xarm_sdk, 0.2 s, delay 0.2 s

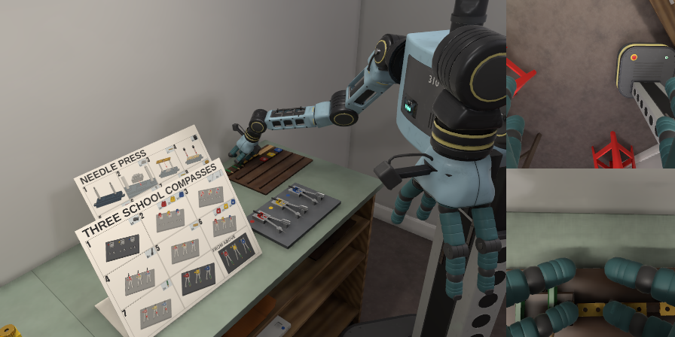R 469 -629 21, 32 -38 -87, -76 -65 0, 18, tips 19 -17 109, 19 17 109, -19 17 109, -19 -17 109. L 352 447 469, 0 0 -100, 0 -100 0, 112, tips 19 66 131, 19 -66 131, -19 -66 131, -19 66 131. Base. Camera 622 794 814, -12 -85 -51, -98 17 -5
right.set_servo_cartesian([469.3, -629.0, 21.1, 179.7, -29.8, -49.6])
right.set_gripper_position(137)
right.move_thumb(18.6, -17.2, 109.0)
right.move_index(18.6, 17.0, 109.2)
right.move_middle(-18.6, 16.8, 109.0)
right.move_ring(-18.6, -16.9, 108.9)
left.set_servo_cartesian([351.8, 447.1, 468.5, 179.9, 0.1, 0.0])
left.set_gripper_position(850)
left.move_thumb(18.6, 66.1, 131.1)
left.move_index(18.6, -66.1, 131.0)
left.move_middle(-18.6, -66.1, 131.0)
left.move_ring(-18.6, 66.1, 131.0)
base.move(0.0, 0.0, 0.0)

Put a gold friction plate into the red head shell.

right.set_servo_cartesian([469.1, -628.6, 19.2, 179.7, -29.8, -49.7])
right.set_gripper_position(68)
right.move_thumb(18.6, -12.1, 109.0)
right.move_index(18.6, 12.0, 109.2)
right.move_middle(-18.6, 11.6, 109.7)
right.move_ring(-18.6, -12.7, 109.6)
left.set_servo_cartesian([351.8, 447.3, 468.4, 179.9, 0.1, 0.0])
base.move(0.0, 0.1, 0.0)
